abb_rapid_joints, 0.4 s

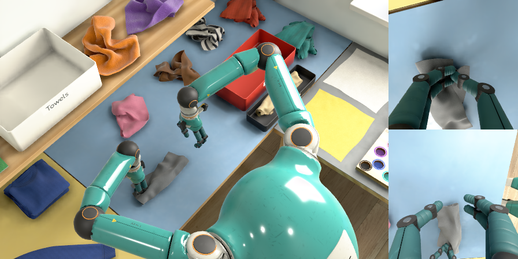R joints 120 66 -85 113 -80 81 73, 465 -138 93, -3 0 -100, -100 0 3, 40, tips 0 -29 146, 12 28 147, -12 28 147. L joints 115 55 -89 100 -87 75 56, 513 109 17, -1 0 -100, 97 -24 -1, 0, tips 0 4 143, 12 -4 144, -12 -4 145. Torso joints 356. Base. Camera -251 590 1614, 40 -41 -82, -75 -65 -4
T_ROB_R: MoveAbsJ [120.5,65.9,-85.3,113.5,-80.0,81.5,72.9], vmax, fine, tool0;
T_ROB_R: g_MoveTo 39.7;
T_ROB_R: Set_thumb [0.0,-28.7,145.5];
T_ROB_R: Set_index [11.5,28.0,146.7];
T_ROB_R: Set_middle [-11.5,28.2,146.9];
T_ROB_L: MoveAbsJ [114.6,55.1,-89.1,99.9,-86.6,75.5,55.6], vmax, fine, tool0;
T_ROB_L: g_MoveTo 0.0;
T_ROB_L: Set_thumb [0.0,3.7,142.5];
T_ROB_L: Set_index [11.5,-4.3,144.4];
T_ROB_L: Set_middle [-11.5,-4.2,144.6];
Set_torso [356.4];
Set_base [0.0,0.0,0.0];

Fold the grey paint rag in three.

T_ROB_R: g_MoveTo 40.1;
T_ROB_R: Set_thumb [0.0,-28.6,145.5];
T_ROB_R: Set_index [11.5,28.3,146.7];
T_ROB_R: Set_middle [-11.5,28.3,146.8];
T_ROB_L: MoveAbsJ [115.9,55.8,-88.1,99.6,-84.6,77.3,56.7], vmax, fine, tool0;
T_ROB_L: Set_thumb [0.0,-1.5,140.5];
T_ROB_L: Set_index [11.5,-1.6,143.5];
T_ROB_L: Set_middle [-11.5,-0.2,142.7];
Set_base [-0.1,0.1,0.0];
